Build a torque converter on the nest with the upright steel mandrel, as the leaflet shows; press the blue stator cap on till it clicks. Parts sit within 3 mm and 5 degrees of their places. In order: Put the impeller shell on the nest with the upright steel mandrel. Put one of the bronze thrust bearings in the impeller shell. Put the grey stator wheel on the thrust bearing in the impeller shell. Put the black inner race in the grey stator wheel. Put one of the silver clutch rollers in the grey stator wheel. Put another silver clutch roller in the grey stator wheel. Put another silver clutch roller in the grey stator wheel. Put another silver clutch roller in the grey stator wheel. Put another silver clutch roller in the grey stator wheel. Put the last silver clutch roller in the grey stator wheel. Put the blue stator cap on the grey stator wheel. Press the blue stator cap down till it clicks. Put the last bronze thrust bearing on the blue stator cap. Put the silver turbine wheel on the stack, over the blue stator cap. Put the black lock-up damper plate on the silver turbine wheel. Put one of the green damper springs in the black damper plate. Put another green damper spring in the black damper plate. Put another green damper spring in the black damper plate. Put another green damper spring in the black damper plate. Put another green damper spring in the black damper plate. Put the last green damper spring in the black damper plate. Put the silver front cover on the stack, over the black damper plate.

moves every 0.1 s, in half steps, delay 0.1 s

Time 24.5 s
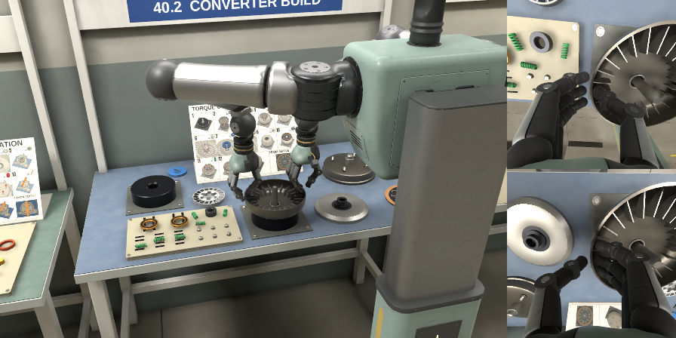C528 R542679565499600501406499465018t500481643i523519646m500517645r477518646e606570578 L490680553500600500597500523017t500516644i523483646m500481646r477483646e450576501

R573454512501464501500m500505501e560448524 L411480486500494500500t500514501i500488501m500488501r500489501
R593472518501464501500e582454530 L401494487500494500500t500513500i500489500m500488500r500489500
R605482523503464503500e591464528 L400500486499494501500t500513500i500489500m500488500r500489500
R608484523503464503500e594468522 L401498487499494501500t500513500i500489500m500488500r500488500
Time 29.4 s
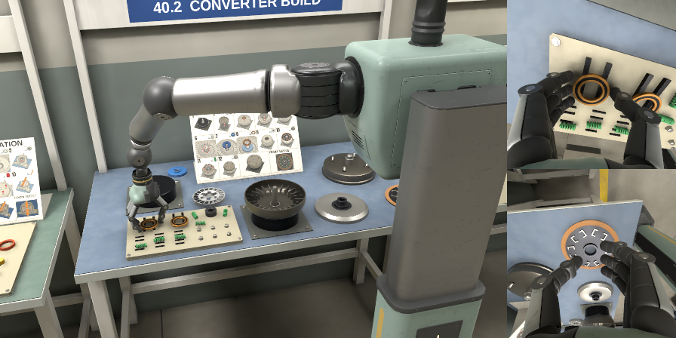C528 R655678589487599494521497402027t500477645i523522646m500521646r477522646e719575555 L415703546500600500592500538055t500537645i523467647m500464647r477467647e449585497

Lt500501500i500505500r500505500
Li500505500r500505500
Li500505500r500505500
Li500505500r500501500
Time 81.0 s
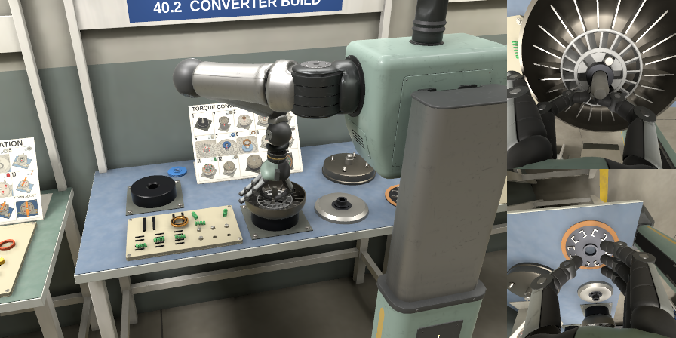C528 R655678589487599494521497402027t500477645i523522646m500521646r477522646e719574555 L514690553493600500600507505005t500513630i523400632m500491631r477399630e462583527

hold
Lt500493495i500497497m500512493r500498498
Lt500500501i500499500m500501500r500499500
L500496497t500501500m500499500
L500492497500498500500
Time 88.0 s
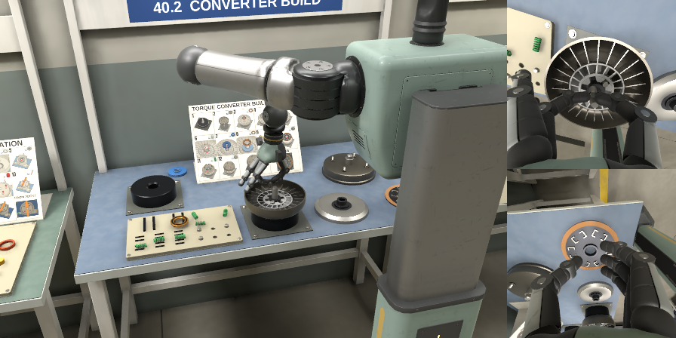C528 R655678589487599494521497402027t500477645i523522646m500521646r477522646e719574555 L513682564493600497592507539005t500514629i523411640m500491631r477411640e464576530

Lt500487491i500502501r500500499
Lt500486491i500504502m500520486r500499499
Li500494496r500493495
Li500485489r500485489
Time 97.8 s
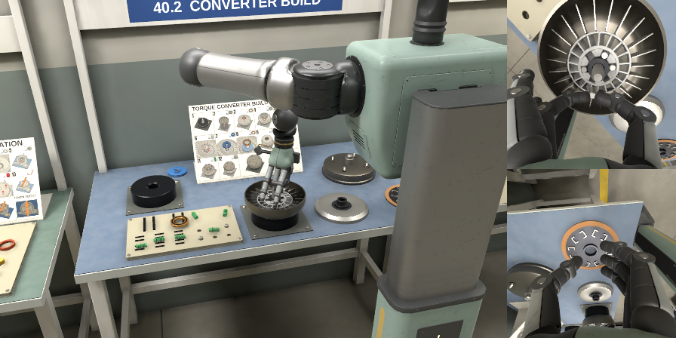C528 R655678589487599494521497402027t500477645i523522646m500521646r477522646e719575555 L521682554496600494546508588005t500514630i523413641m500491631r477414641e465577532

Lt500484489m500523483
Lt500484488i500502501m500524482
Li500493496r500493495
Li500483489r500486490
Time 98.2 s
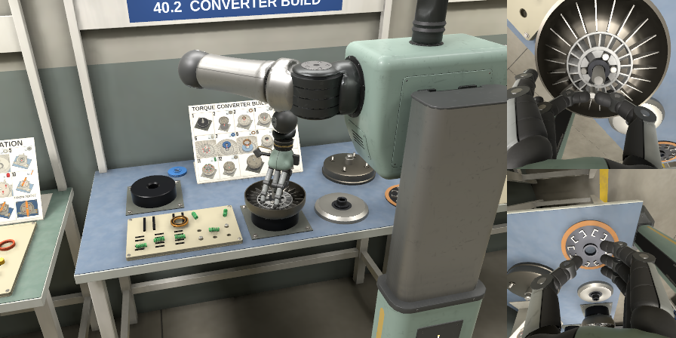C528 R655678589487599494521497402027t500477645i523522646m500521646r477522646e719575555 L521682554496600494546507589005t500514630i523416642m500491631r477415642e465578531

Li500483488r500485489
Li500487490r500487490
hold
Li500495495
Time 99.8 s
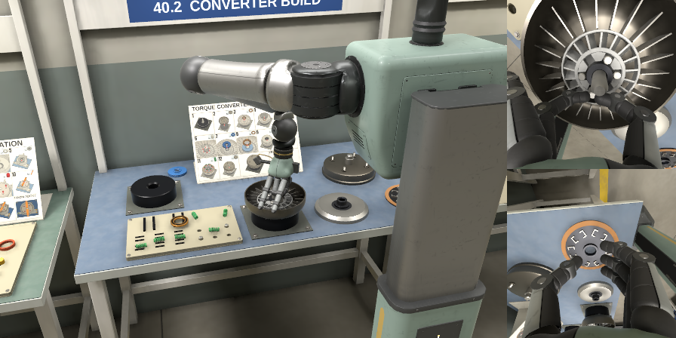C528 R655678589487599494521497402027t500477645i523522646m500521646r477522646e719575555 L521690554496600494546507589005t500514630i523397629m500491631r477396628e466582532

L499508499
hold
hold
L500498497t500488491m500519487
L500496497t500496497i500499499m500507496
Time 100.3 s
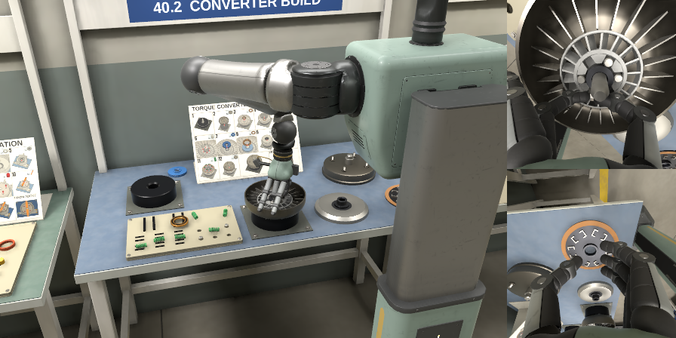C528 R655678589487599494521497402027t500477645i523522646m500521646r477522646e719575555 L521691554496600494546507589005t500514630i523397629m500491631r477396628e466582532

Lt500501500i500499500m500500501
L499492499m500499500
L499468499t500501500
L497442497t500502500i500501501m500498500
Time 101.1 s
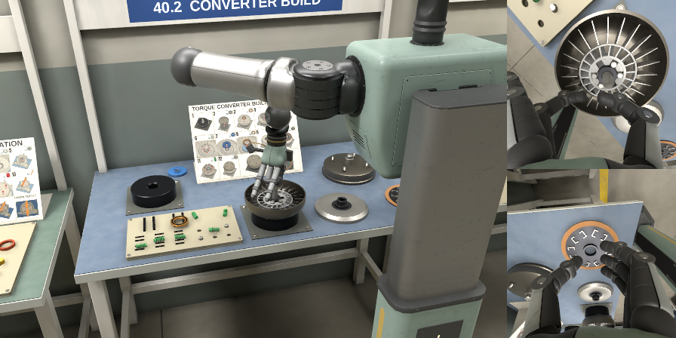C528 R655678589487599494521497402027t500477645i523522646m500521646r477522646e719575555 L512677550496600493544508589018t500519629i523399631m500483631r477397629e458574521

L400500456497498503500i500498498e454496406
L401500458497498503500e463500406
L403500459499496501500e470506402
L404500458499496501500m500500499e477506404
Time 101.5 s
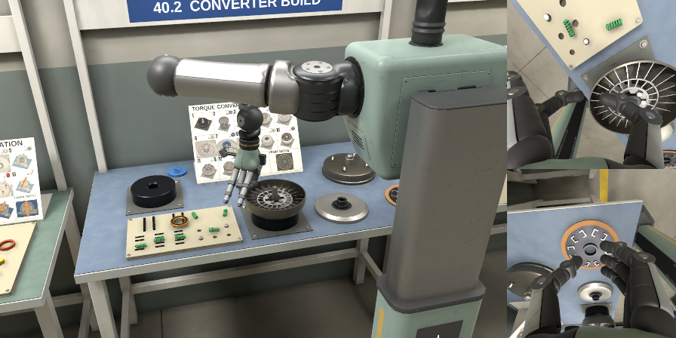C528 R655678589487599494521497402027t500477645i523522646m500521646r477522646e719575555 L493677543496600491543510590021t500520628i523399631m500482631r477397629e451574505

L403500456497498503500
L404504458497498503500
L405518459
L415534464499498501500
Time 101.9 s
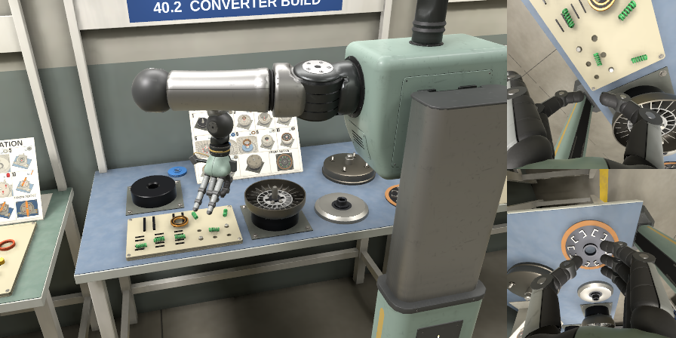C528 R655678589487599494521497402027t500477645i523522646m500521646r477522646e719575555 L471678534495599490541511591021t500521629i523399631m500482630r477397629e447576483

L436556472497496503500
L461570481497496503500
L479564489
L494546497
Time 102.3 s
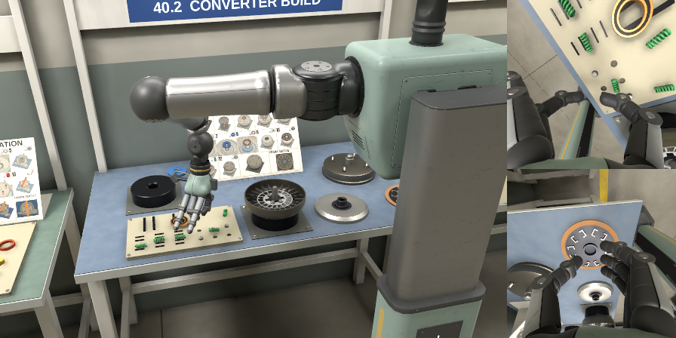C528 R655678589487599494521497402027t500477645i523522646m500521646r477522646e719575555 L459691528495599487538514591021t500521629i523399631m500482630r477397629e447580478

L502524496
L502506496
L501498499
hold
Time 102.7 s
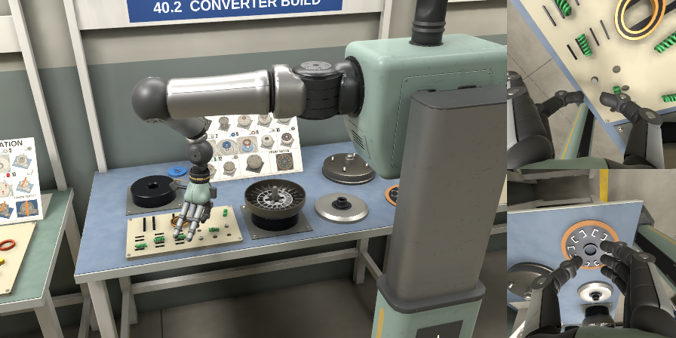C528 R655678589487599494521497402027t500477645i523522646m500521646r477522646e719575555 L458696528494599488538514591021t500521629i523399631m500482630r477397629e447581480

hold
hold
hold
L503498500
hold
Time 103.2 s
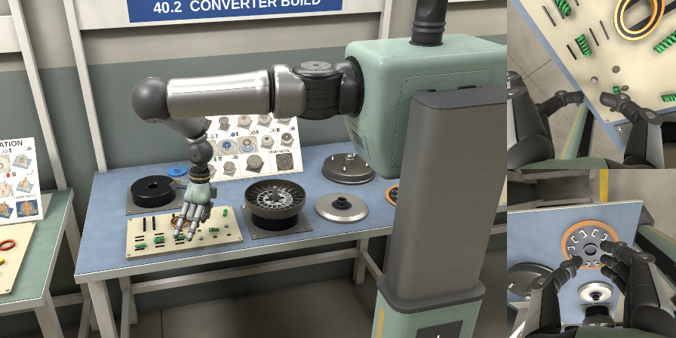C528 R655678589487599494521497402027t500477645i523522646m500521646r477522646e719575555 L458696528494599488538514591021t500521629i523399631m500482630r477397629e447581480

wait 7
L500498497
hold
L500498497
hold
hold
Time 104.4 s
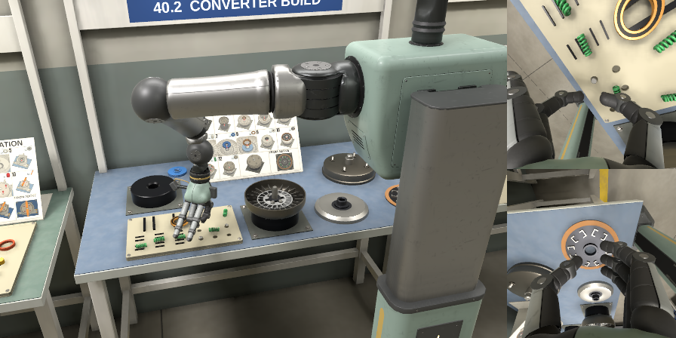C528 R655678589487599494521497402027t500477645i523522646m500521646r477522646e719575555 L458696528494599488538513591021t500521629i523399631m500482630r477397629e447581480

L500520497
L499542496e503520521
L497546494
L500538494
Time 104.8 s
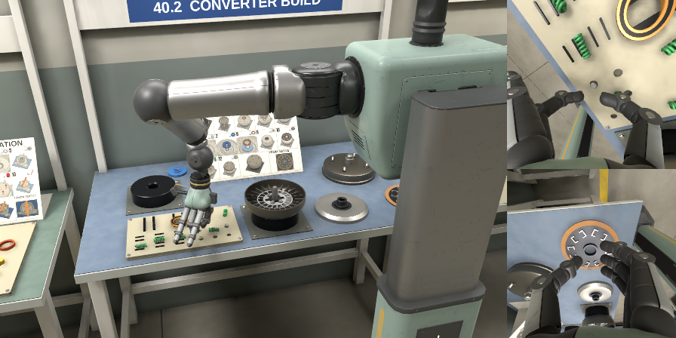C528 R655678589487599494521497402027t500477645i523522646m500521646r477522646e719575555 L458702528494599487538514591021t500521629i523399631m500482630r477397629e447583482

L500530497
L502520496
L501508499
hold
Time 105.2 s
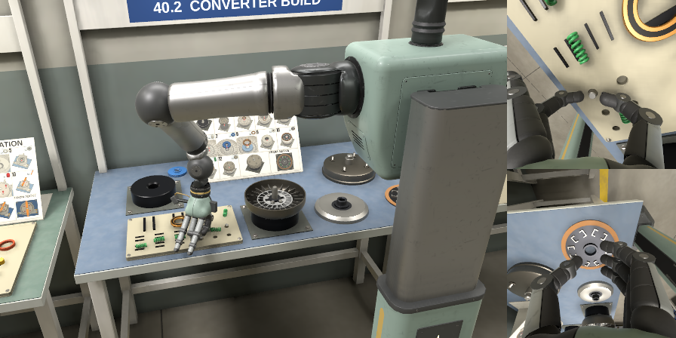C528 R655678589487599494521497402027t500477645i523522646m500521646r477522646e719575555 L458708528494599488538514591021t500521629i523399631m500482630r477397629e448585485

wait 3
Lt500498500i500498498m500501500
Lt500495500m500505500
hold
Lt500496500m500505500
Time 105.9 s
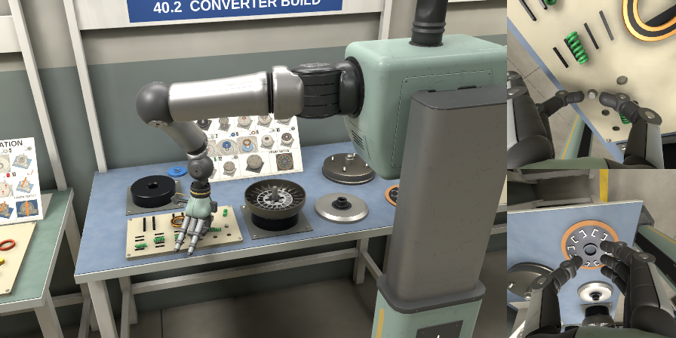C528 R655678589487599494521497402027t500477645i523522646m500521646r477522646e719575555 L458708528494599488538513591016t500518629i523400631m500484630r477397629e448585485

Lt500497500m500505500
Lt500497500m500505500
Lt500497500m500505500
Lt500496500m500505500
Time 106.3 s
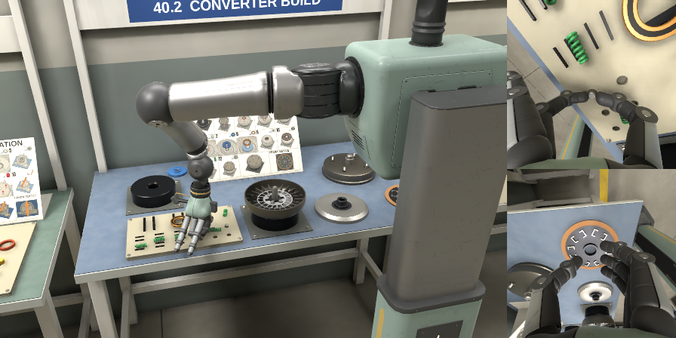C528 R655678589487599494521497402027t500477645i523522646m500521646r477522646e719575555 L458708528494599488538513591007t500515629i523400631m500490631r477397629e448585485

Lt500498498i500498498m500505497
Li500499499r500502502
Li500500499
L501494499t500496498i500501500m500506497r500503502
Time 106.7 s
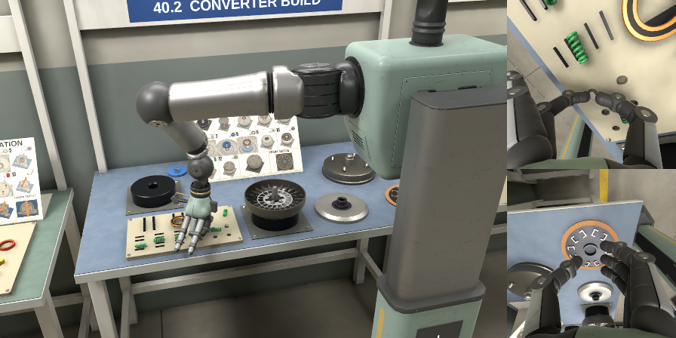C528 R655678589487599494521497402027t500477645i523522646m500521646r477522646e719575555 L458708528494599488538513591006t500515629i523401632m500491630r477398630e448585485

L501486499m500507496r500503502
L501474499500498500500t500495498i500499499r500502502
L501458499t500494497m500508495r500505504
L501432499500496500500m500509495
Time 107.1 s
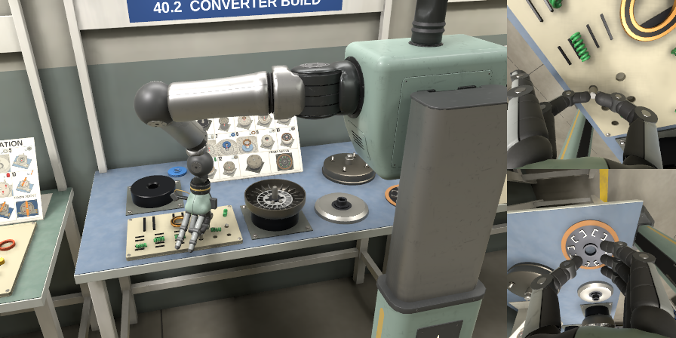C528 R655678589487599494521497402027t500477645i523522646m500521646r477522646e719575555 L458702528495599488538513592006t500514629i523405636m500491630r477402633e447583482

L503410500501492499500t500493497i500497498m500510495r500503502
L514402506501490499500t500493496m500511494r500502502
L530406515503490500500t500492496i500498498m500512493r500503502
L557430532503490500500
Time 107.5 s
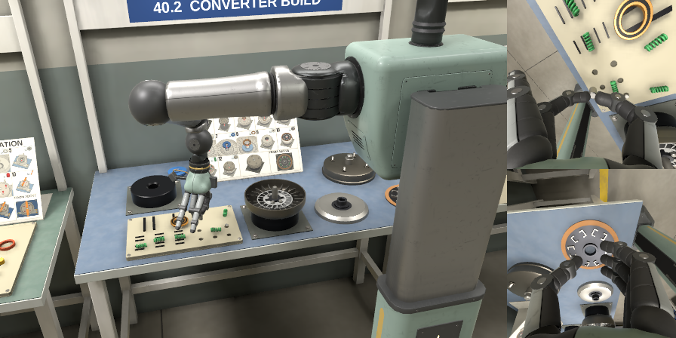C528 R655678589487599495521497402027t500477645i523522646m500521646r477522646e719575555 L461682530496599490532511594005t500514629i523404635m500491631r477406636e447580474

L579462544501490499500t500491495i500501501m500514492r500500499
L590482551500490500500i500504503m500514491r500501501e502490588
L594492552500490500500t500490494m500515491r500502501e507488597
L594494552501492499500i500502501m500516490e514492601
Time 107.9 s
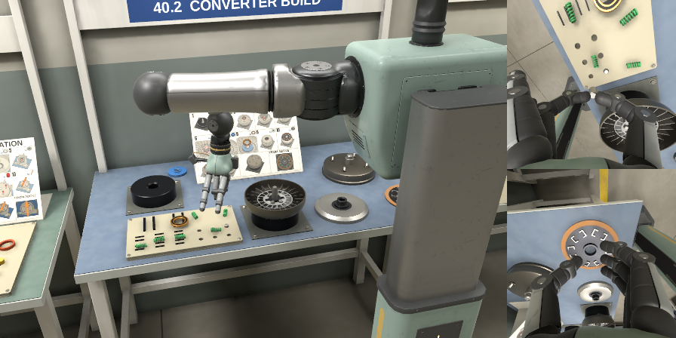C528 R655678589487599494521497402027t500477645i523522646m500521646r477522646e719575555 L477677539496599490525511596005t500514629i523406636m500491631r477407637e447578485

Re497500500 L595494551503492497500t500489493i500502501m500517489e523486601
L594494549504492499500i500503502r500502501e531484602
L588496549504492499500t500488492i500504503m500518488e537492596
L583506546501492499500
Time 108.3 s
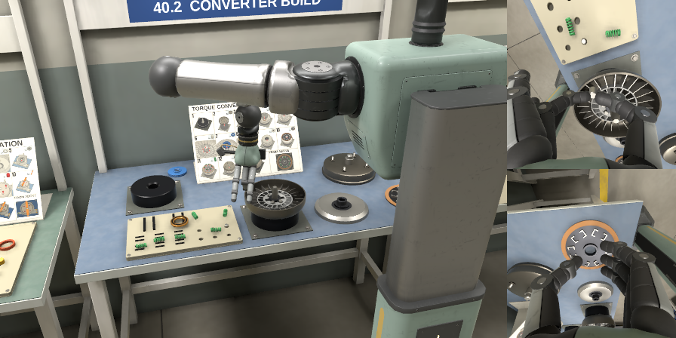C528 R655678589487599494521497402027t500477645i523522646m500521646r477522646e719575555 L498676551497600492519509598005t500514630i523409638m500491631r477411639e452576507

L571518538501492499500t500487492m500519487r500502502
L547530525504492499500
L518534508t500486491m500520486r500503502
L503522497501498499500t500486490m500521485r500502501
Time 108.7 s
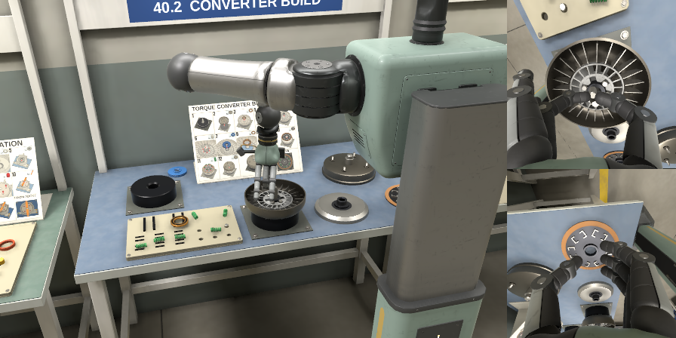C528 R655678589487599494521497402027t500477645i523522646m500521646r477522646e719574555 L511681558498600493513507599005t500514630i523411640m500491631r477412641e459578523

hold
Lt500485489i500501500m500522484r500501500
Lm500523483r500502501
Lt500484489i500493495r500493495
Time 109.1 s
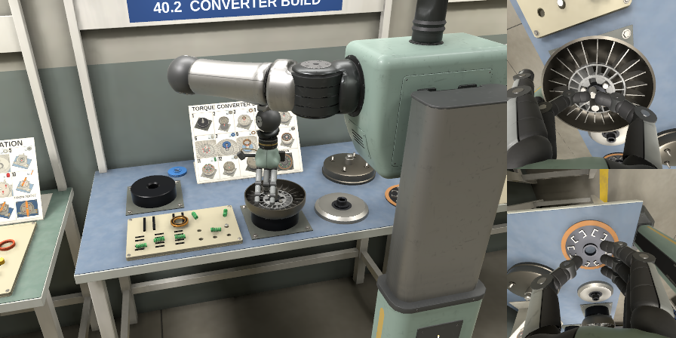C528 R655678589487599495521497402027t500477645i523522646m500521646r477522646e719574555 L511683558499600493513507599005t500514630i523412640m500491631r477415642e459579523

Li500484488r500483488
Lr500483488
Lr500488491
hold
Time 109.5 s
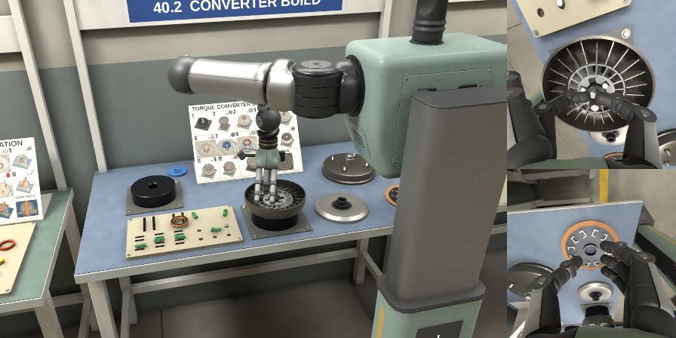C528 R655678589487599494521497402027t500477645i523522646m500521646r477522646e719574555 L511683558499600493513507599005t500514630i523399630m500491631r477400631e459579523

hold
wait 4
L497512497
L496526496
L497524497
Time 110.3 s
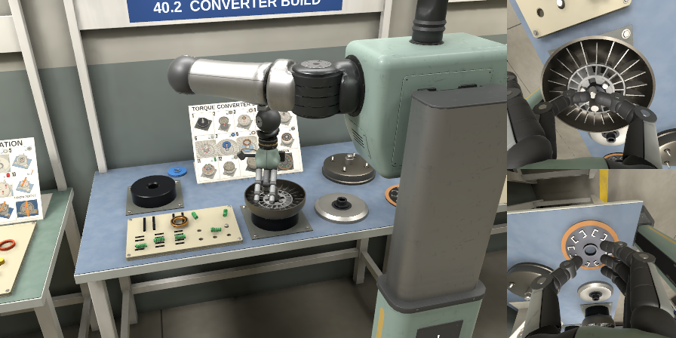C528 R655678589487599494521497402027t500477645i523522646m500521646r477522646e719574555 L510684558499600493513507599005t500514630i523397629m500491631r477396628e459580523

L499516499
L501512499
L503512497
L503512497
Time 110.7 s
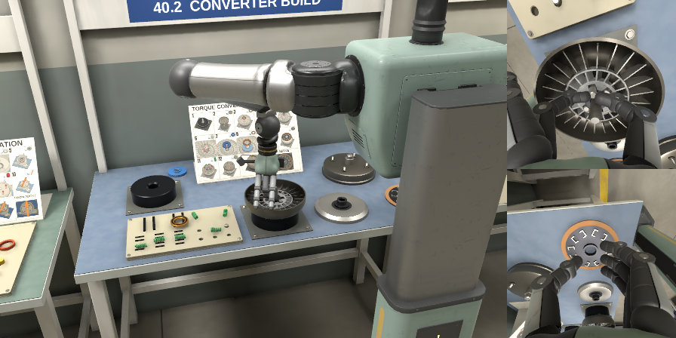C528 R655678589487599494521497402027t500477645i523522646m500521646r477522646e719574555 L510688558499600493513507599005t500514630i523397629m500491631r477396628e460582524

L500512497
hold
L501502499
hold
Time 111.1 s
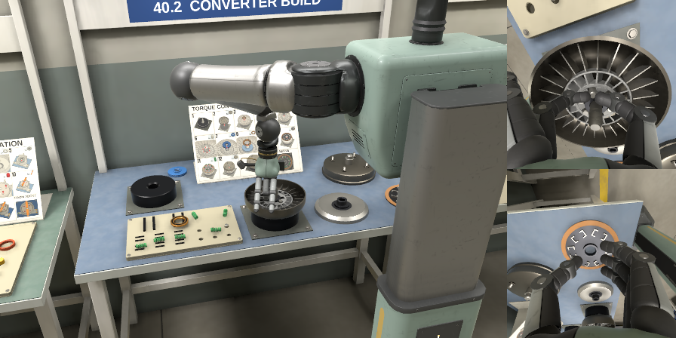C528 R655678589487599494521497402027t500477645i523522646m500521646r477522646e719574555 L510691558499600493513507599005t500514630i523397629m500491631r477396628e460584524

hold
L501498499t500488492m500518488
L501496499t500496498m500507497
Lt500501500m500500501
L501492499500498500500m500499500
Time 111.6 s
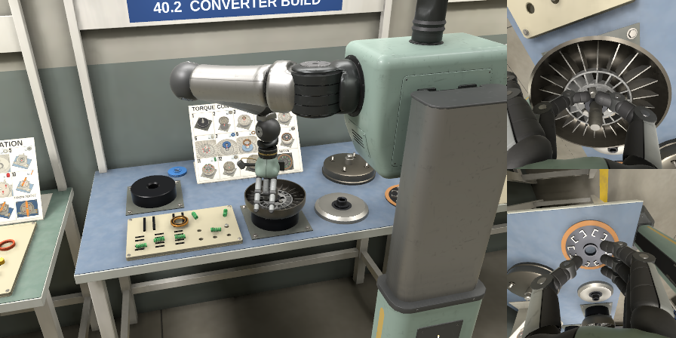C528 R655678589487599494521497402027t500477645i523522646m500521646r477522646e719574555 L510691558499600493513507599005t500514630i523397629m500491631r477396628e460584524

L501470499500492500500t500501500
L497448497499484501500t500502500m500498499e493470495
Re497504503 L483438491497476500500t500504500m500494500e485466478
L463440483497472500500t500507499m500491500
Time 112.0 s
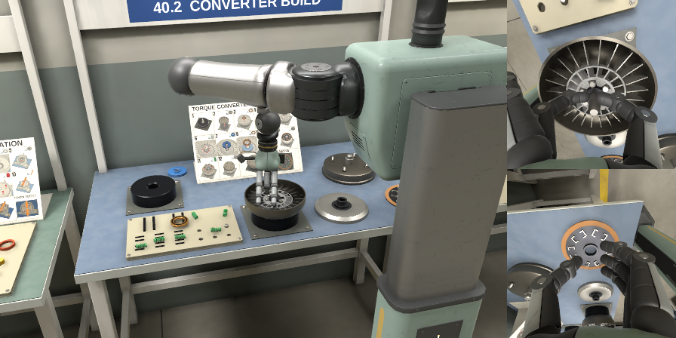C528 R655679589487599494521497402027t500477645i523522646m500521646r477522646e719575555 L510683557499600493505507600008t500515630i523397629m500490631r477396628e459580523

L437462473497470500500t500505499r500501501e473464444
L417492462496470501500e468478432
L411504462497470500500t500501500e471496424
L414512462496470498500
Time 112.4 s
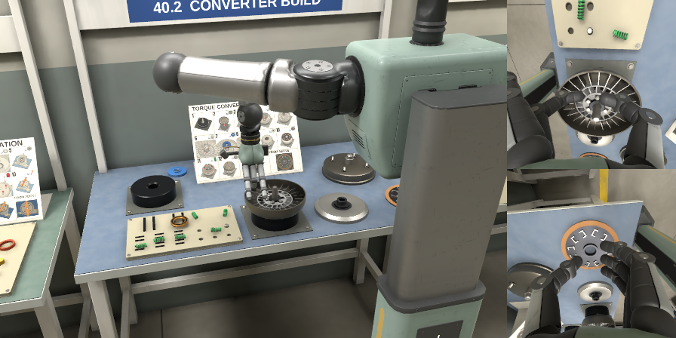C528 R655678589487599494521497402027t500477645i523522646m500521646r477522646e719575555 L493677551502600490479510597021t500520629i523397629m500482631r477397629e451574506

L422526466496470498500
L435542470497468500500
L454558480497470500500
L472564487499472501500
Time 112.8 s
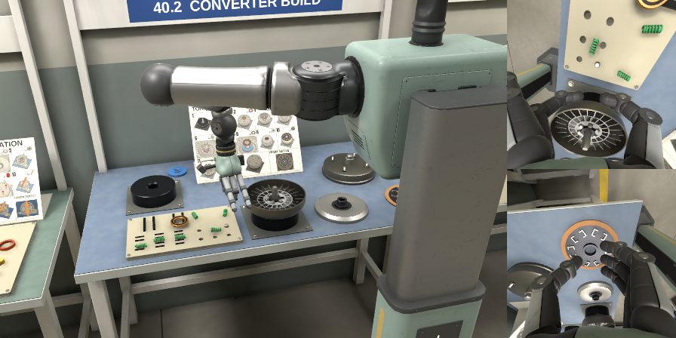C528 R655678589487599495521497402027t500477645i523522646m500521646r477522646e719575555 L479686545506599488457513590021t500521629i523397629m500481631r477397629e449578496

L486558494499478501500
L496542496500486500500
L500520497500494500500
hold
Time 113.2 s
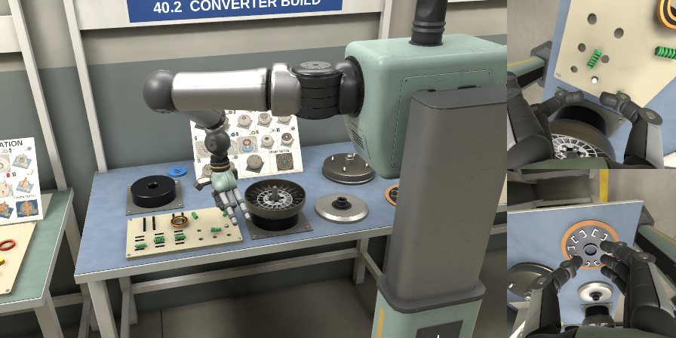C528 R655678589487599494521497402027t500477645i523522646m500521646r477522646e719575555 L477696544507599488447514584021t500521629i523397629m500481631r477397629e449581497

hold
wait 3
L500500497
hold
hold
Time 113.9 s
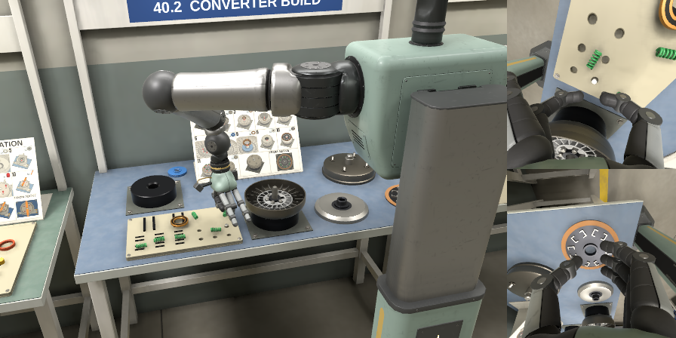C528 R655678589487599494521497402027t500477645i523522646m500521646r477522646e719575555 L477696544507599488447514584021t500521629i523397629m500481631r477397629e449582497

L501498499
L501502499
L501520499
L502540496
L502546496
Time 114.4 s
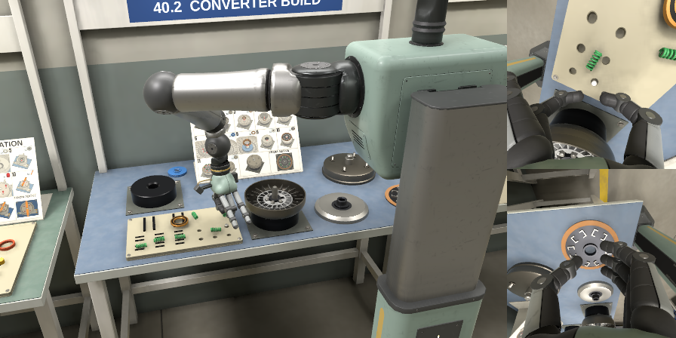C528 R655678589487599494521497402027t500477645i523522646m500521646r477522646e719575555 L477699544507599488447514584021t500521629i523397629m500481631r477397629e449583498

L500540497
L500530497
L501520499
hold
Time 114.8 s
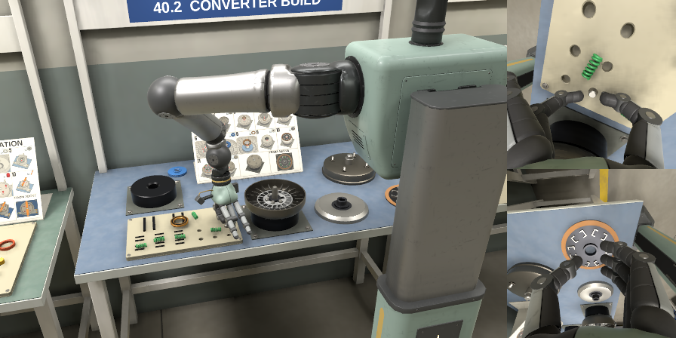C528 R655678589487599494521497402027t500477645i523522646m500521646r477522646e719575555 L477707544507599488447514584021t500521629i523397629m500481631r477397629e451586501

L501502499
hold
Lt500500501
L500500497t500498501m500502500
Lt500495501m500505500
Lm500505500
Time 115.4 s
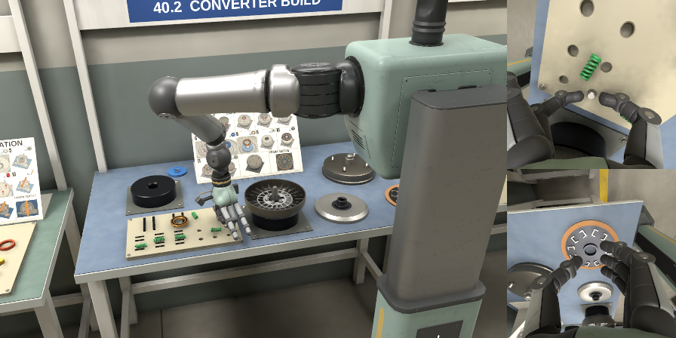C528 R655678589487599494521497402027t500477645i523522646m500521646r477522646e719575555 L477708544507599488447514584019t500519628i523397629m500482631r477397629e451587502

Lm500505500
Lt500497500m500505499
Lt500497500m500505499
Lt500497500m500505500
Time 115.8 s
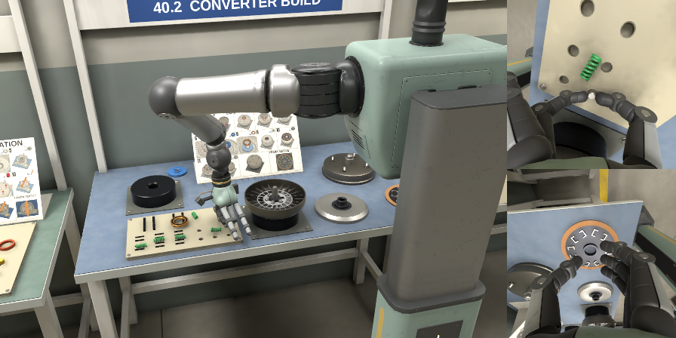C528 R655678589487599494521497402027t500477645i523522646m500521646r477522646e719575555 L477708544507599488447514584007t500514629i523397629m500489631r477397629e451587502

Lt500499498i500501501m500505497
Li500503503r500502501
L501494499t500497498i500505504m500506497r500502502
L501486499i500504503r500502502
L500472500t500496499r500504503
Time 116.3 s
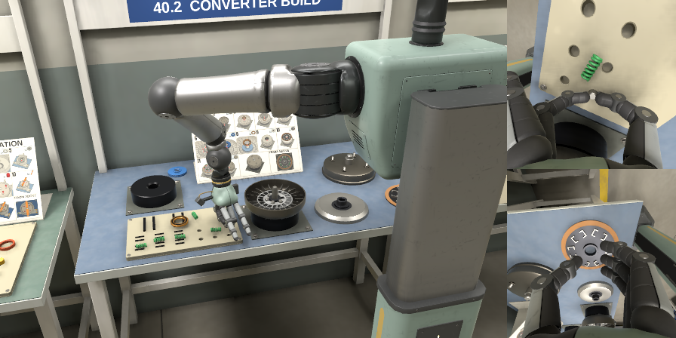C528 R655678589487599494521497402027t500477645i523522646m500521646r477522646e719575555 L477708544507599488447514584006t500515628i523399631m500490630r477399631e451587502

L500458500t500496498i500503502m500506497r500502502
L501430499501500501500t500495498i500503503m500507497r500502501
L503408497i500503503m500508496r500503502
L515402505503498500500t500494497i500503502m500509495r500503502
